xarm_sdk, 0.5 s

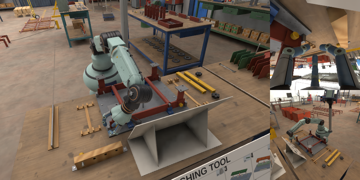R 587 -100 100, -28 -51 -81, 48 -81 34, 31, tips 0 -24 147, 20 12 146, -20 12 147. Base. Camera 1114 -156 676, -76 28 -58, 37 93 -4
arm.set_servo_cartesian([587.4, -100.2, 99.7, 157.0, 28.2, 19.3])
arm.set_gripper_position(186)
arm.move_thumb(0.0, -24.1, 146.7)
arm.move_index(20.1, 11.7, 146.5)
arm.move_middle(-20.1, 11.8, 146.6)
base.move(0.0, 0.0, 0.0)

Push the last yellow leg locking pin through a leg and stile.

arm.set_servo_cartesian([598.8, -135.0, 118.2, 161.7, 26.4, 27.7])
arm.set_gripper_position(184)
arm.move_thumb(0.0, -23.1, 146.8)
arm.move_index(19.7, 11.7, 146.2)
arm.move_middle(-20.5, 12.0, 145.9)
base.move(0.0, 0.1, 0.0)
